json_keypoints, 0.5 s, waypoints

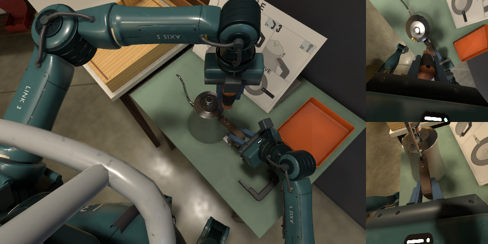R 436 -80 122, 32 72 -61, 92 -40 0, 22. L 455 -33 307, 0 0 -100, 34 -94 0, 31. Base. Camera 181 -96 782, 32 26 -91, 42 -90 -11
{"right": {"points": [397.9, -167.0, 195.6, 417.3, -71.7, 122.2, 455.4, -88.4, 122.3]}, "left": {"points": [455.5, -32.4, 426.9, 463.9, -56.8, 307.0, 446.5, -8.4, 306.9]}, "base": [0.0, 0.0, 0.000]}

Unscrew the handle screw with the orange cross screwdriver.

{"right": {"points": [398.2, -167.1, 195.5, 427.4, -76.2, 122.2, 445.7, -84.2, 122.2]}, "left": {"points": [456.0, -33.3, 434.1, 461.4, -41.5, 314.1, 450.2, -24.8, 314.1]}, "base": [-0.1, 0.1, 0.000]}
